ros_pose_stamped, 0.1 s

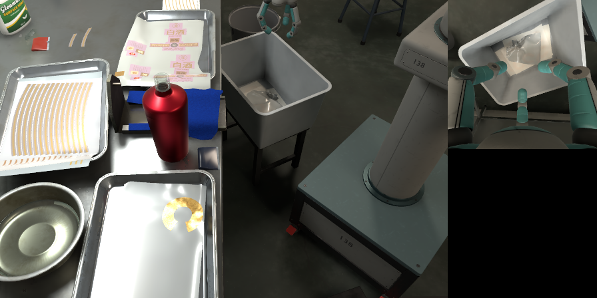R -12 -562 658, -6 4 -100, 94 33 -4, 68, tips 0 -43 179, 38 22 179, -38 22 179. Camera 989 143 1428, -46 -46 -76, -70 71 0
pose: {position: {x: -0.0124, y: -0.5619, z: 0.6581}, orientation: {x: -0.580, y: -0.814, z: -0.001, w: 0.036}}
gripper: {position: 0.0675}
thumb: {thumb_x: 0.0000, thumb_y: -0.0434, thumb_z: 0.1791}
index: {index_x: 0.0378, index_y: 0.0219, index_z: 0.1792}
middle: {middle_x: -0.0378, middle_y: 0.0218, middle_z: 0.1794}

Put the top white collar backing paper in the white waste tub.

pose: {position: {x: -0.0103, y: -0.5612, z: 0.6799}, orientation: {x: -0.580, y: -0.814, z: -0.004, w: 0.038}}
gripper: {position: 0.0677}
thumb: {thumb_x: 0.0000, thumb_y: -0.0435, thumb_z: 0.1790}
index: {index_x: 0.0380, index_y: 0.0218, index_z: 0.1791}
middle: {middle_x: -0.0380, middle_y: 0.0218, middle_z: 0.1793}
